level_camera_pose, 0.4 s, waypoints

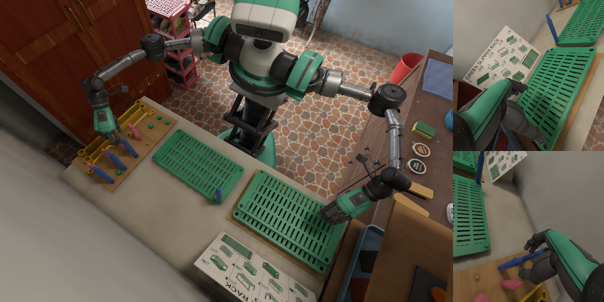R -444 795 482, 0 100 -1, 20 -1 -98, 40, tips 15 20 125, 24 74 126, 6 74 125, -10 40 66, -21 39 59. L 401 805 190, 0 100 0, 89 0 45, 96, tips 15 12 123, 21 -106 124, 4 -106 125, -13 -107 122, -28 -104 102. Base. Camera 1820, 1 89 46, 100 -1 0
R389699370500600499520499402040t500500500i500500500m500500500r500500500l500500500 L600701298500600500589500545096t500500500i500500500m500500500r500500500l500500500 B500500500

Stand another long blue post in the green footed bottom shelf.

R389706370500600499520499402040t500501500i500499500m500498500
